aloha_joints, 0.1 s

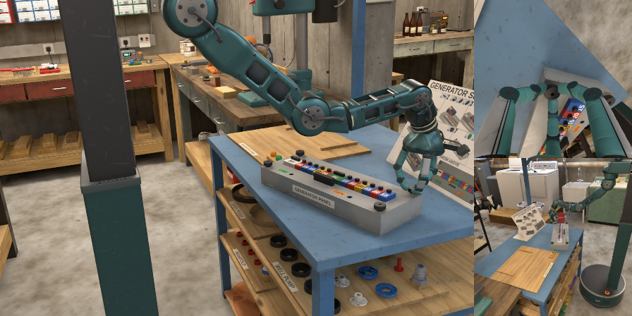R joints 6 40 61 7 -73 166, 612 -46 81, -19 -2 -98, -97 -14 19, 20, tips 0 -20 151, 15 9 152, -15 9 151. Torso joints 713. Base. Camera -113 -959 576, 26 90 -34, 95 -30 -6
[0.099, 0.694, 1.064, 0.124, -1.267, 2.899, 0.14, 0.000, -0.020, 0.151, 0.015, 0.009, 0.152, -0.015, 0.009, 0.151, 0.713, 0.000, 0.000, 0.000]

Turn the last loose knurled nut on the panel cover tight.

[0.091, 0.686, 1.084, 0.084, -1.265, 2.966, 0.04, 0.000, -0.002, 0.142, -0.006, -0.004, 0.138, 0.005, -0.005, 0.137, 0.713, 0.000, 0.000, 0.000]
